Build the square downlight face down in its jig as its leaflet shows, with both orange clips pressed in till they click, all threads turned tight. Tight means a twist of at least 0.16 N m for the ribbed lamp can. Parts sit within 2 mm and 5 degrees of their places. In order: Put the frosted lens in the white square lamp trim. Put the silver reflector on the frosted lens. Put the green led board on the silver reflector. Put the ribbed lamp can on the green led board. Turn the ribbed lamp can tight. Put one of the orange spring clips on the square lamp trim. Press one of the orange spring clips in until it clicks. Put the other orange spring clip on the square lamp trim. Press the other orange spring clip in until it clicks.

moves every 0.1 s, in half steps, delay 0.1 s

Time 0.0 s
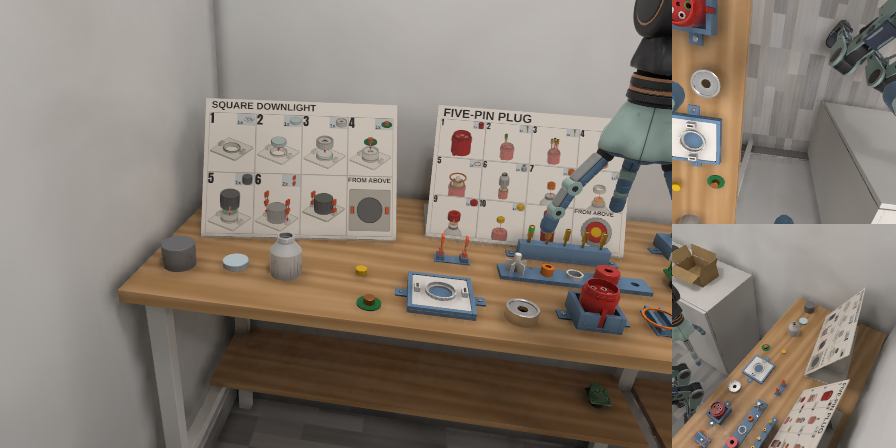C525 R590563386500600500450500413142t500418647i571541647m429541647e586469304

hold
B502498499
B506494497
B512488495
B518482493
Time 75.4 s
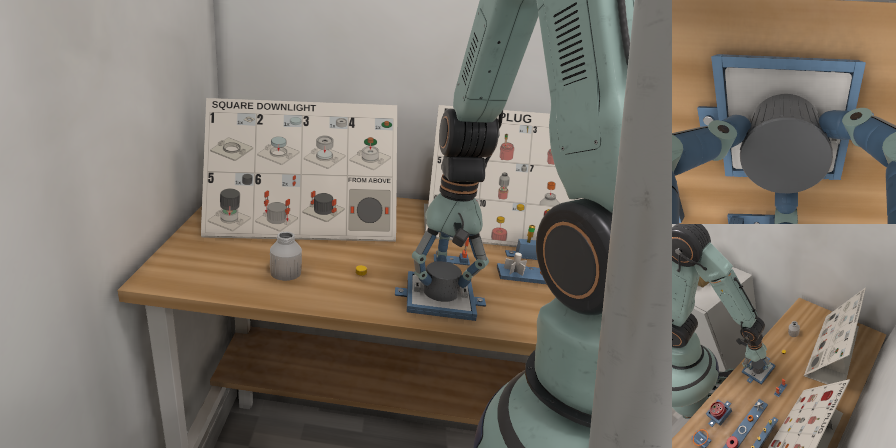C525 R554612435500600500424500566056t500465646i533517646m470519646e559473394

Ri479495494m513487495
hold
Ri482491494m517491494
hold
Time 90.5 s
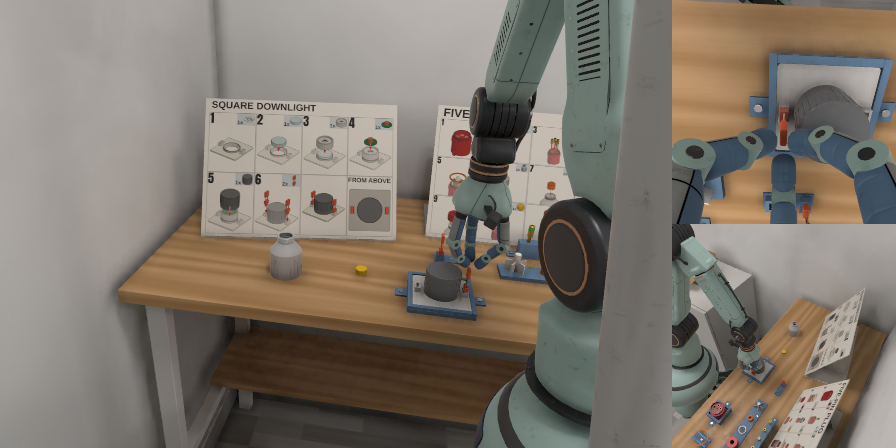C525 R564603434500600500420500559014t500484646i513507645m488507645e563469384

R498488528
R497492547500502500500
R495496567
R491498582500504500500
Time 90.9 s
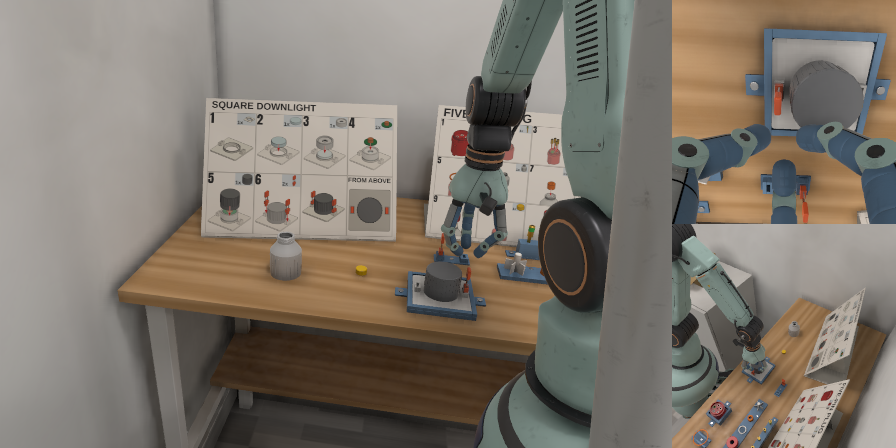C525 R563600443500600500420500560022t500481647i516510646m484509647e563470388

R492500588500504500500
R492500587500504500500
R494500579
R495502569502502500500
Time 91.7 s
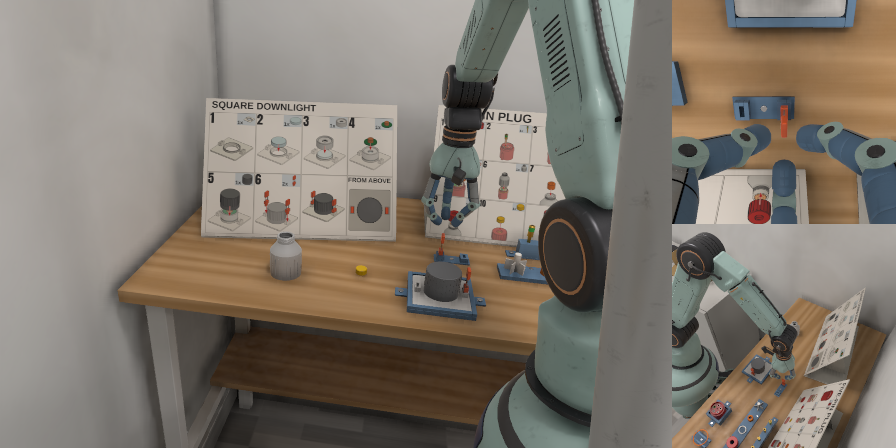C525 R561601471500600500422501563022t500481647i516510646m484509647e561478408

hold
R500502500
hold
hold
R500512500
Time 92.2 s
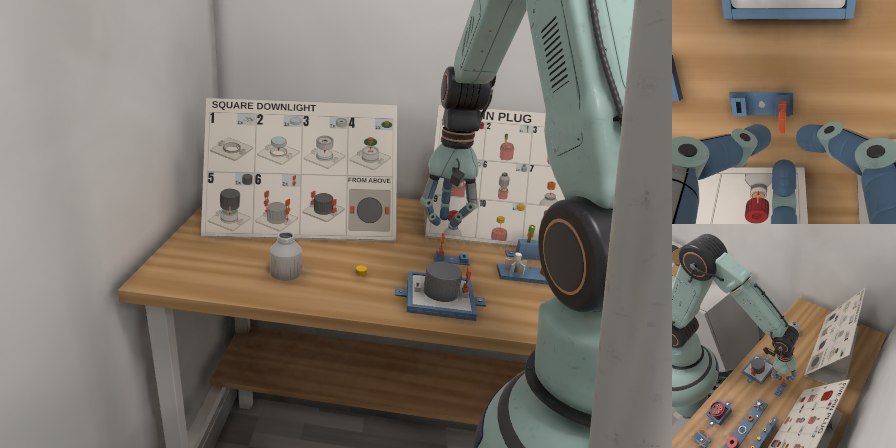C525 R561601472500600500422500563022t500481647i516510646m484509647e561479409

R500524500
R500534502
R500534502
R500526500500502500500
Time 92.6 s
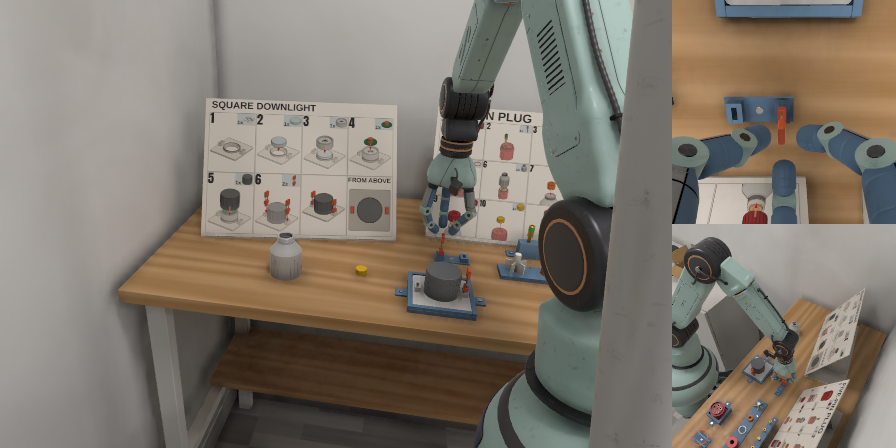C525 R561608472500600500422500563022t500481647i516510646m484509647e561481413

R500514500
R500506500
hold
hold
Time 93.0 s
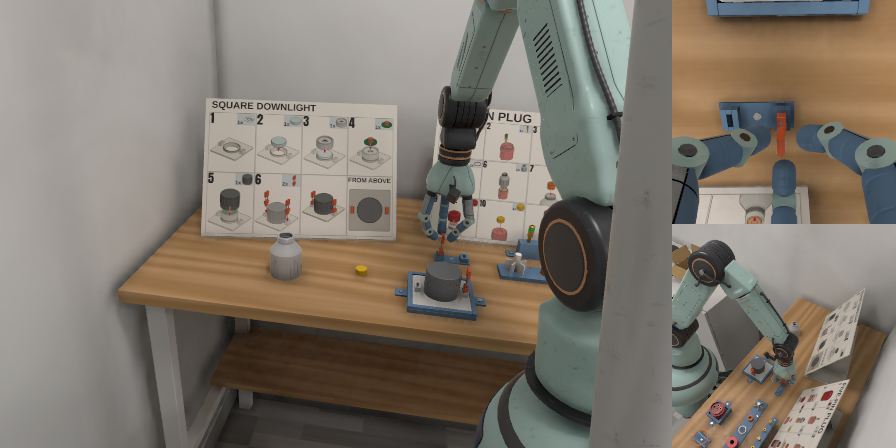C525 R561610472500600500423500564022t500481647i516510646m484509647e561482414

Rt500505500i496498500m504497500
hold
Rt500505500i496498500m504497500
Rt500505500i496497500m505497500
Rt500505500i496497500m505498500
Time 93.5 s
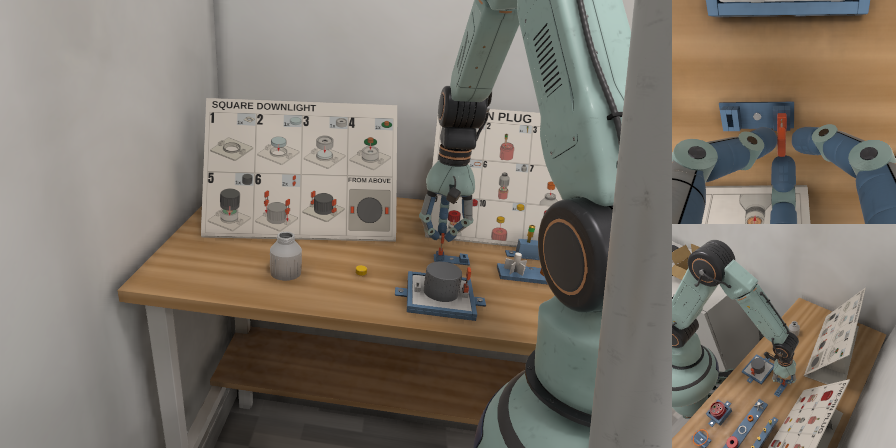C525 R561610472500600500423500564013t500486647i513508646m488507647e561482414

Rt500505500i496497500m505498500
Rt500505500i496497500m505497500
Rt500503498i496497497m505497497
Rt500508495i490494493m511493492
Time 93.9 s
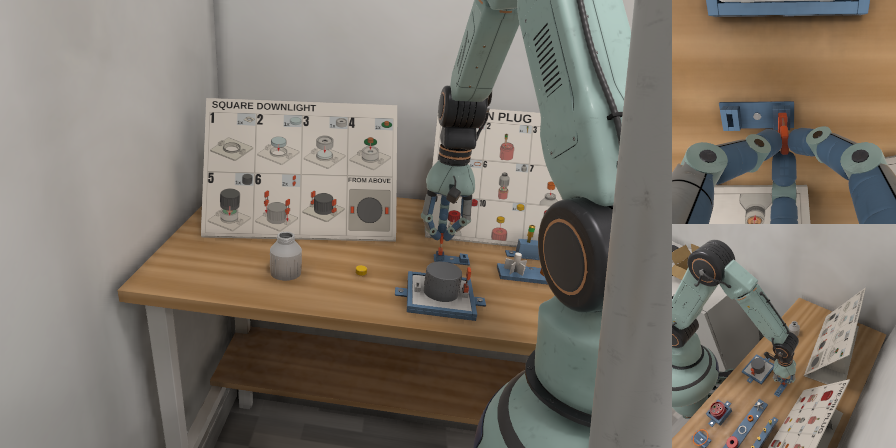C525 R561610472500600500423500564005t500490648i510506647m491505648e561482414

Rt500512492i484491489m516490488
hold
R500496500m514492490
R500492500
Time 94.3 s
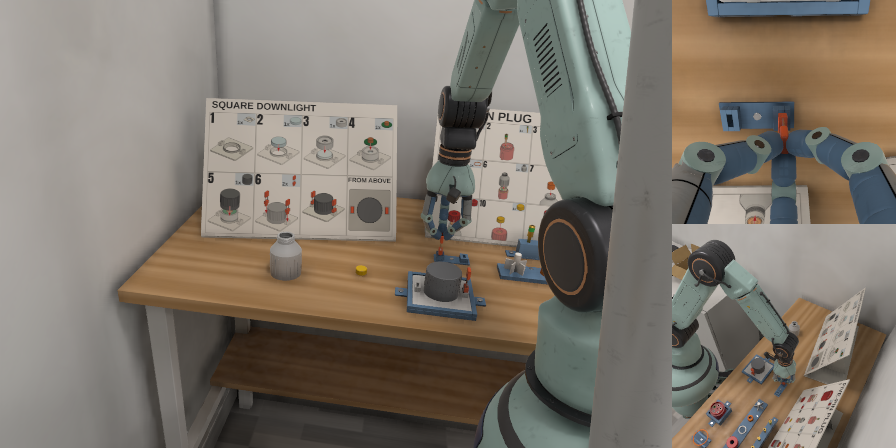C525 R561610472500600500423500564003t500491646i509505646m493504646e561482414

R500486500
R500478500m514492491
R498462498
R495446493
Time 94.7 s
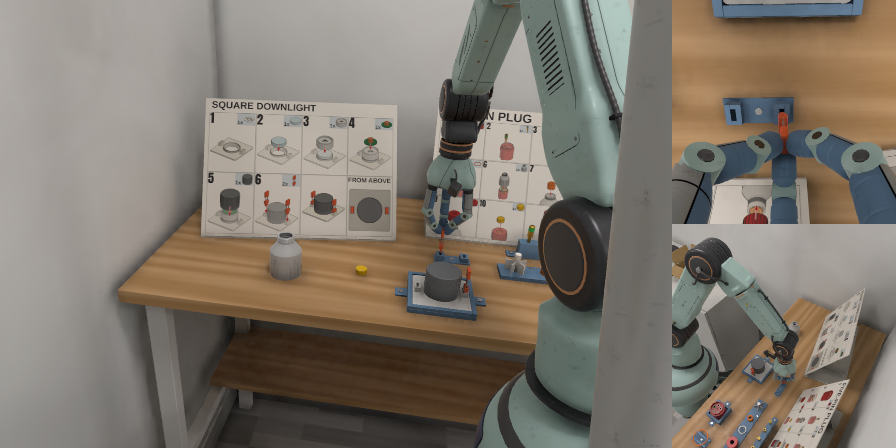C525 R561606472500600500423500564003t500491646i509505646m493504646e561481412

R484436472
R471436446
R460456423
R455482412
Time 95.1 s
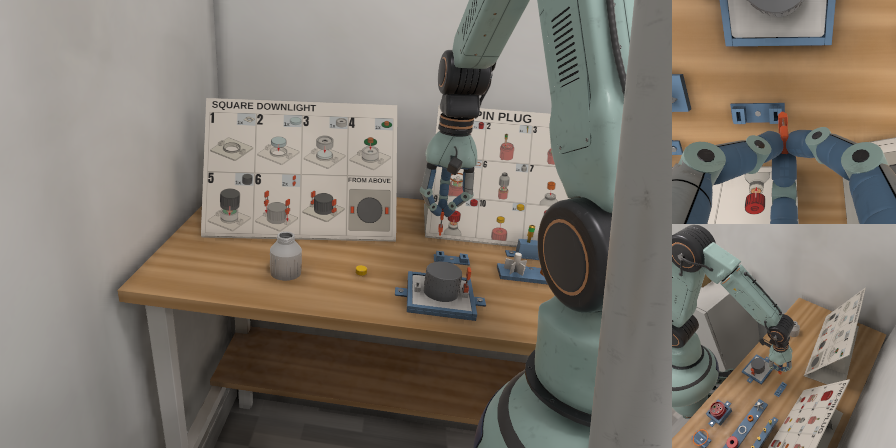C525 R556593463500600500423500564003t500491646i509505646m493504646e561474400

R453500411
R454510414
R462526424
R472540444500498502500
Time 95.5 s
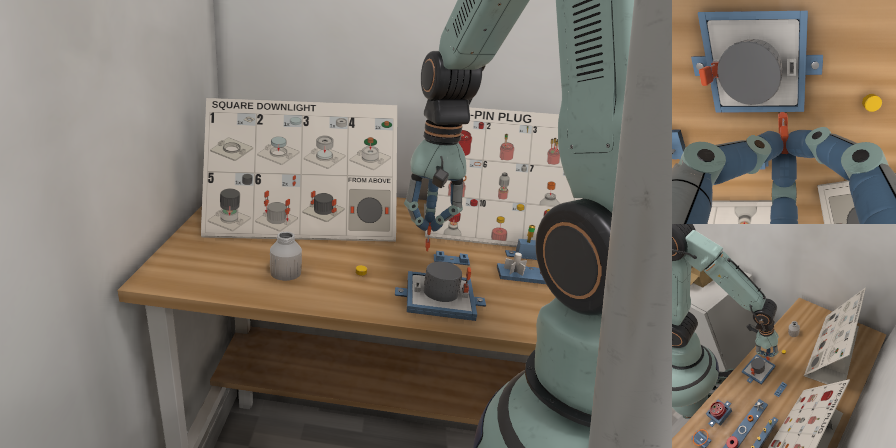C525 R546594442501600500423500564003t500491646i509505646m493504646e561469384

R484546470
R494544488
R498532498
R500516500
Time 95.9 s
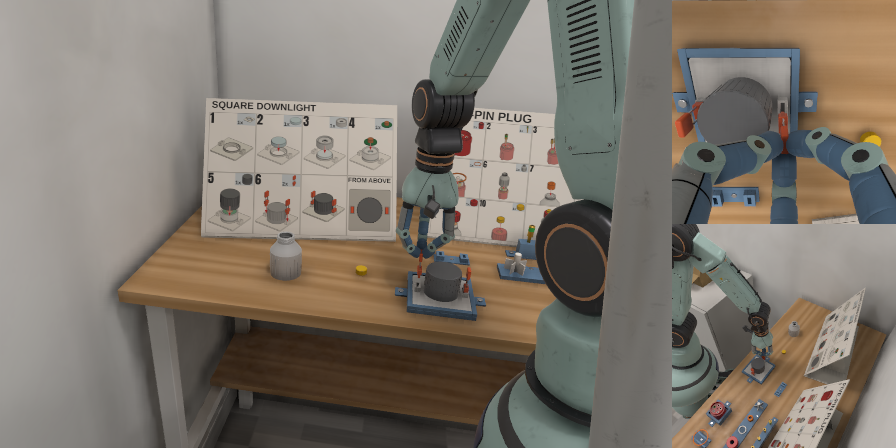C525 R543603438500600500422500563003t500491646i509505646m493504646e559470387

R500508500
hold
Ri485490490m513491491
hold
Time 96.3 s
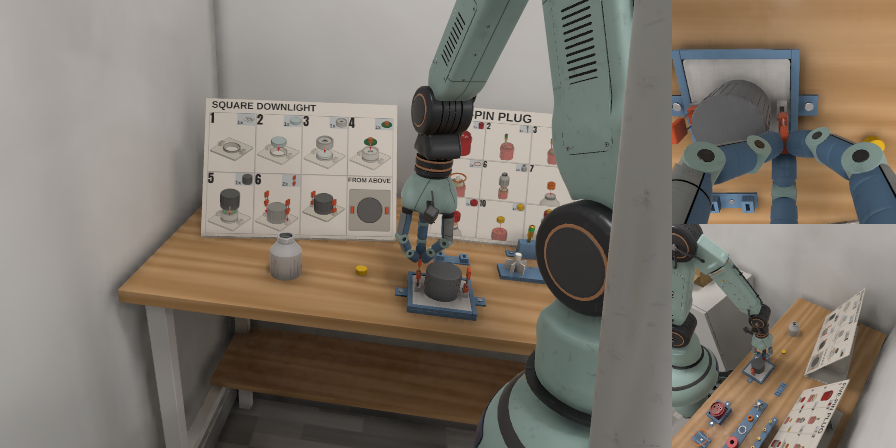C525 R543604438500600500422500563003t500491646i509505646m493504646e558471389

hold
R500502498
R500504498
R500504498
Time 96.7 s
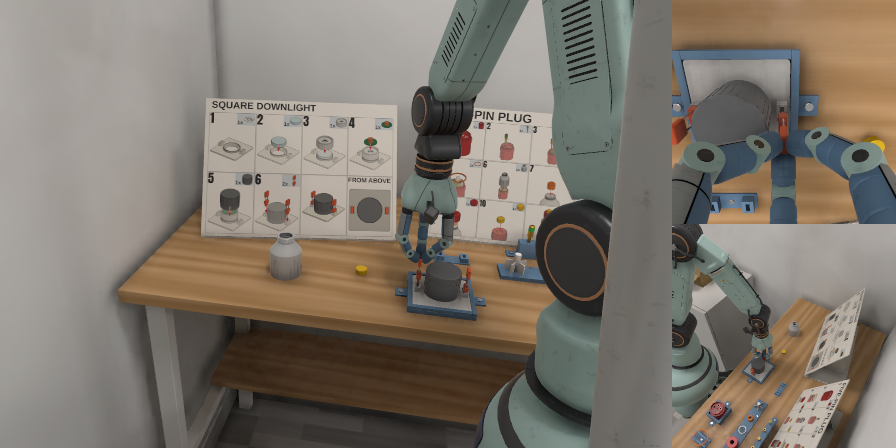C525 R543605438500600500422500563003t500491646i509505646m492504646e558471389

R500504498
R500506498
R500506500
R500506500
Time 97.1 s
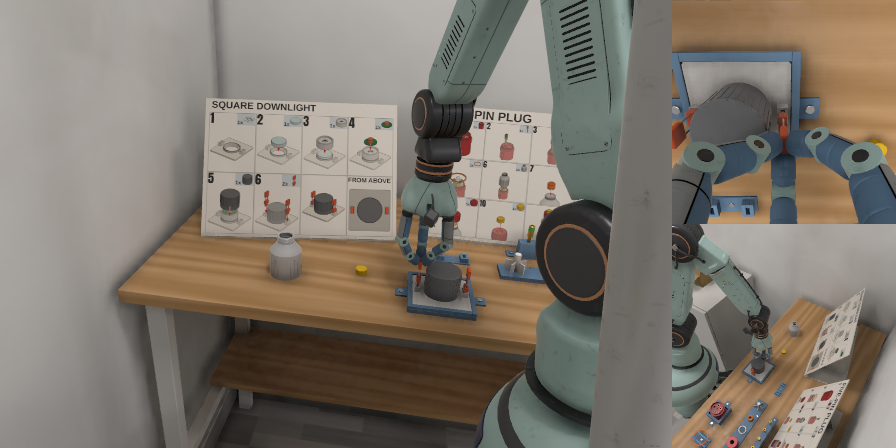C525 R543606438500600500422499563003t500491646i509505646m492504646e558471390

R500506500
R500508500
R500506500
hold
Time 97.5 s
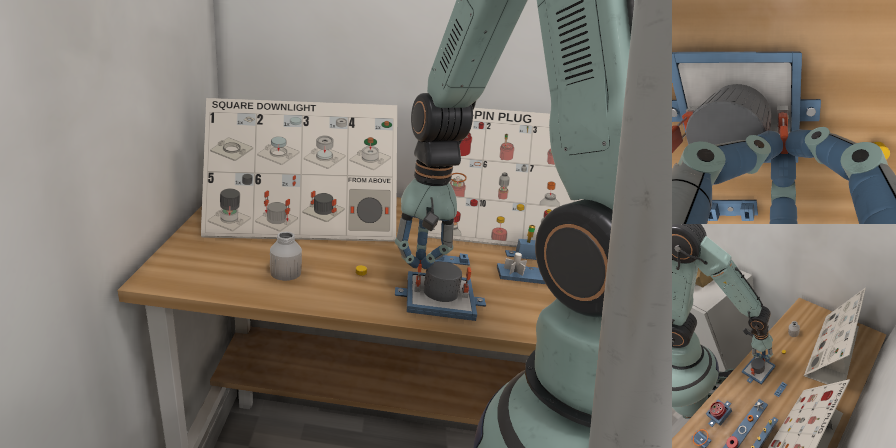C525 R543607438500600500422500563003t500491646i509505646m492504646e557472391

Rm513492492
hold
hold
R500502500t500506497i492495495m507496496
Rt500499500i499500500m501500500
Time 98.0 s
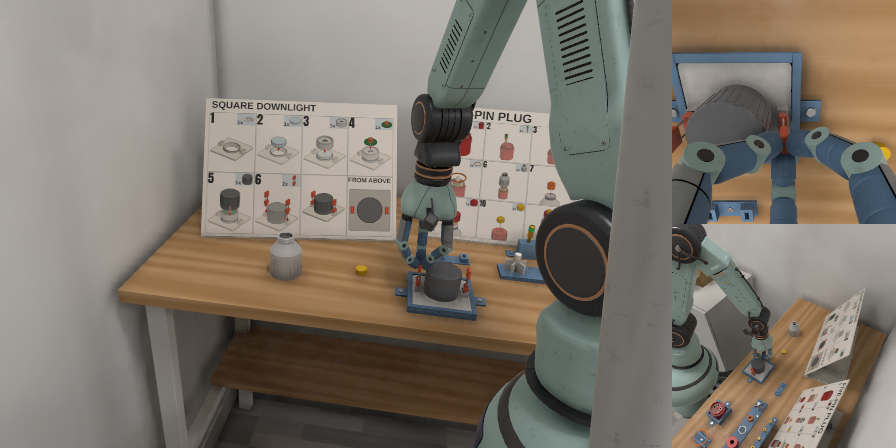C525 R543607438500600500422500563003t500491646i509505646m492504646e557472391

Rt500498500i502501500m498501500
Rt500496500i503502500m497502500
hold
hold
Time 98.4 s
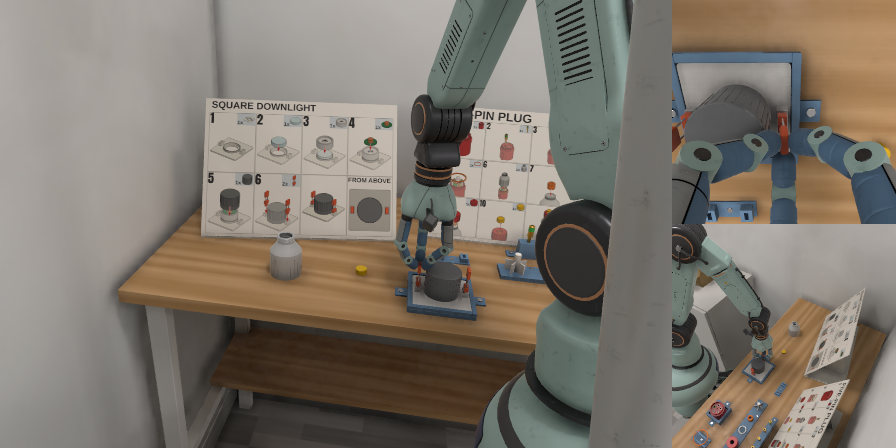C525 R543607438500600500422499563008t500488646i511507646m490506646e557472391

hold
Rt500497501
R500496500
R500490500
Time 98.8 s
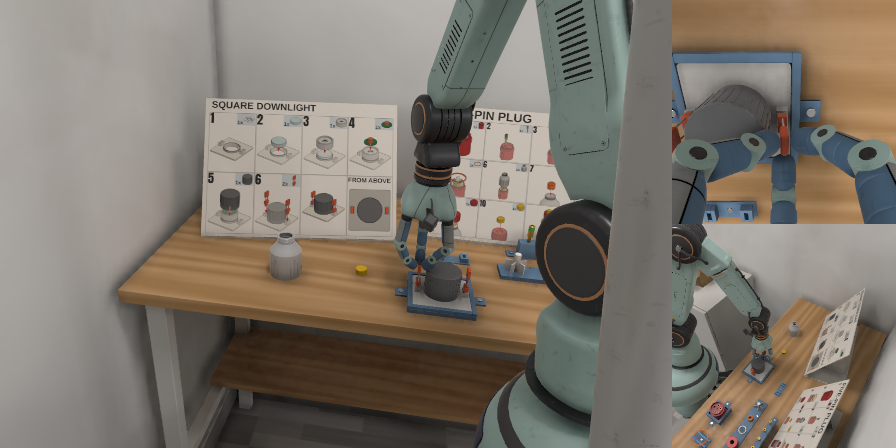C525 R543607438500600500422500563011t500487646i512507646m489506646e557472391

R500486498m499501500
R499486494m498501500
R499490494i501500500
R498494498
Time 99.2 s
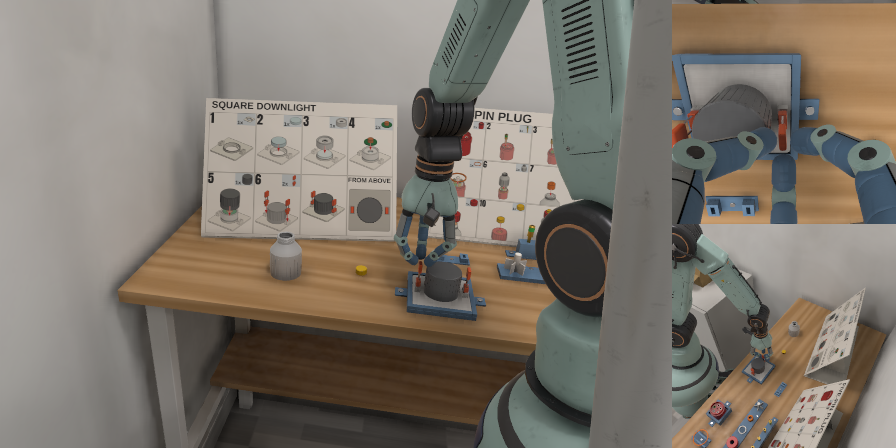C525 R543604437500600500422499563013t500485646i512507646m488507646e558471388

hold
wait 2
Rt500504500i497498500m504498500
R502500502
Rt500504500i496498500
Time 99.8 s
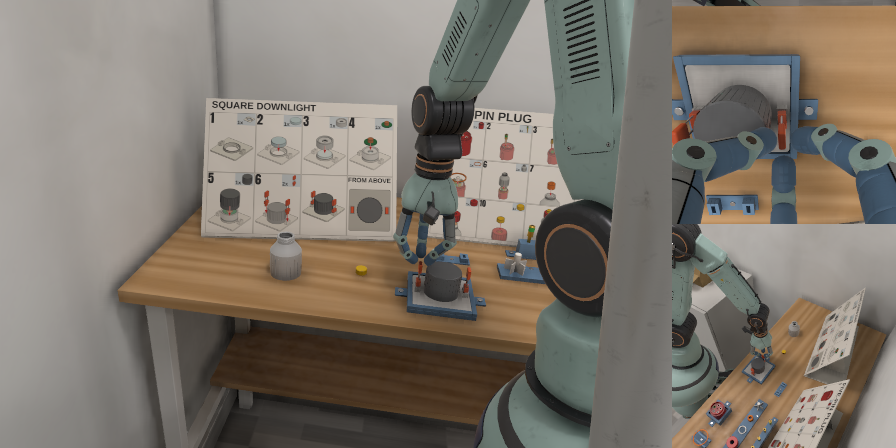C525 R543604437500600500422500563011t500487646i512506646m489506646e558471388

Rt500504500i496498500m504498500
Rt500504500i496498500m504498500
R500502500t500504500i496498500m504498500
R500506500500502500500t500504500i496498500m504497500
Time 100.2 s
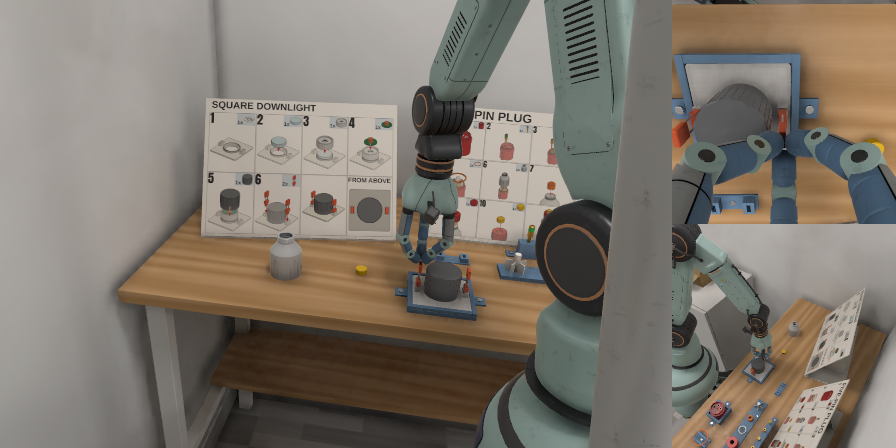C525 R543604437500600500422500563001t500492646i508504646m493504647e558471388

R500510500500504500500t500501499i498499499m502499499
R500514498500506500500t500504498i495497497m505497497
R500518498498508500500t500505498i494497497
R500520498498506500500m504498499
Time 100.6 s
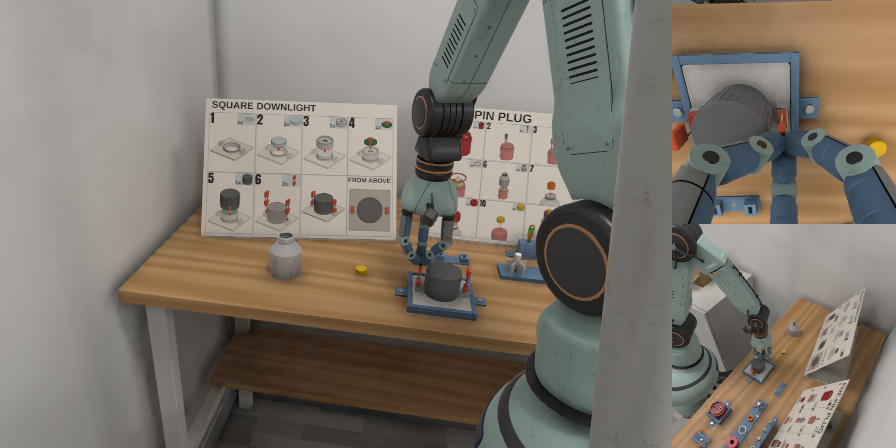C525 R543605437500600501424499565000t500492647i508504647m495503645e558471389

R500522498t500516491i481490487m516491490
R499524494t500526482i469483473m528484477
R499524494t500529478i465481466m532481471
Rt500527481i467482470m530482475
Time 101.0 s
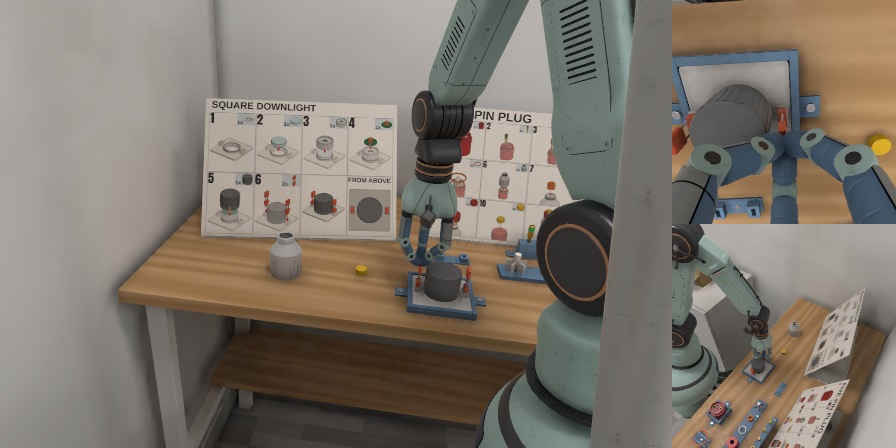C525 R544606438500600501426499567000t500494646i506503646m497503643e557472390

Rt500527481i467481469m530482474
Rt500528480i466481468m530482473
Rt500528479i466480467m531481472
Rt500529478i465480465m531481470
R499520494t500528479i465480466m531481471
R499510494t500513490i479488482m517489487
R499498494t500481501i511507499m485508503
R499474494t500458502i536522501m460522504
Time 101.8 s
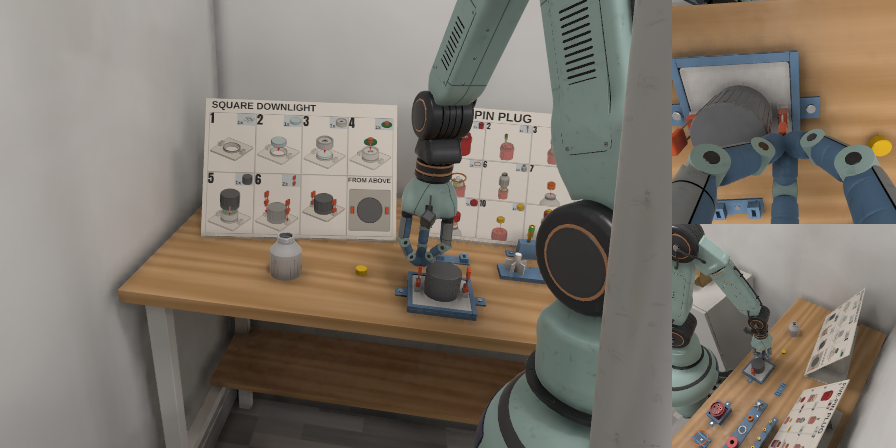C525 R543606437500600500426500567000t500491645i507503645m496502643e558471389

R503448497t500461502i538524501m458524504
R516432493t500470499
R527426488
R535434483t500494499
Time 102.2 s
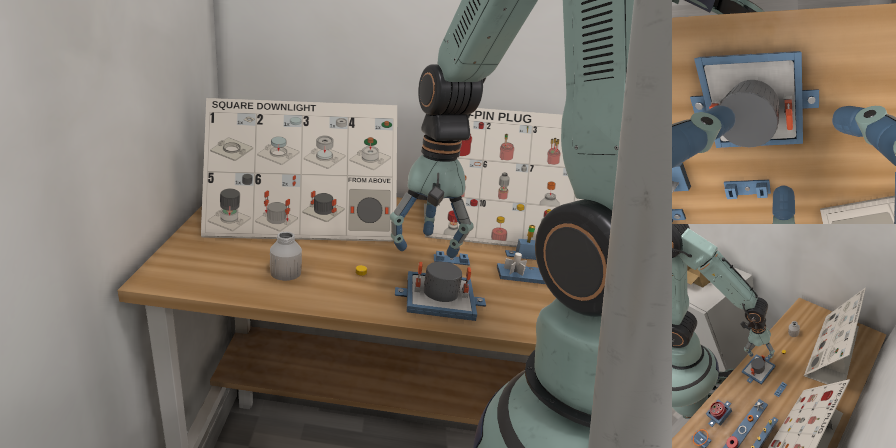C525 R546594436500600500426500567082t500451647i542525647m458524647e561468381

R537446484
R532460487
R525470489
R516480491
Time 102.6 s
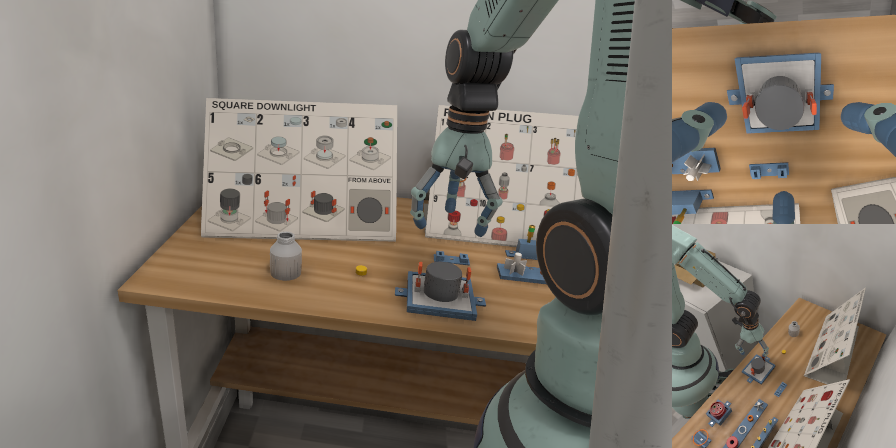C525 R554582432499600500426499567089t500447646i545526646m455526647e566466365

R509490496
hold
hold
R500500500
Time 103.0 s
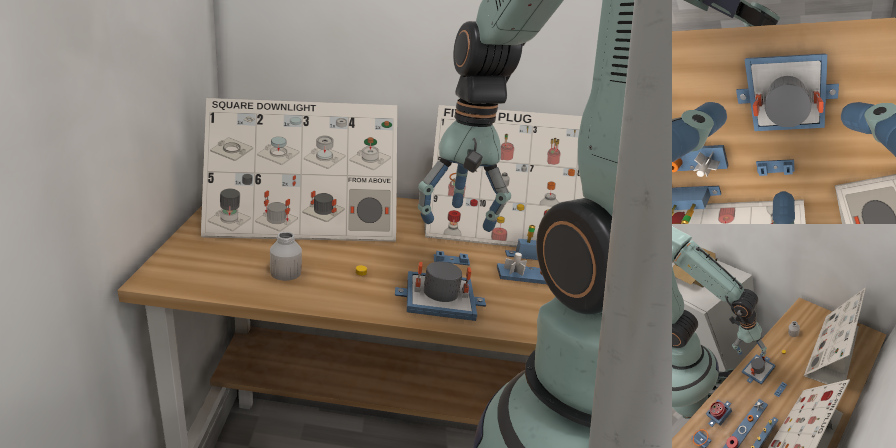C525 R555581432500600500426500567089t500447646i545526646m455526647e566466363

hold
hold
hold
hold
